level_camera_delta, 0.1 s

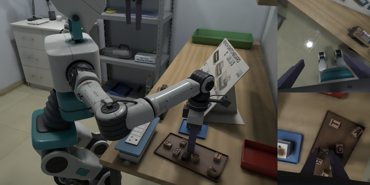R 197 567 624, 0 100 0, -32 0 -95, 36. L -27 256 1166, 0 100 0, 38 0 -93, 128. Base. Camera 595, 0 49 87, 100 -1 0

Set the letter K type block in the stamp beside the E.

R500504500500500500483 B500500500
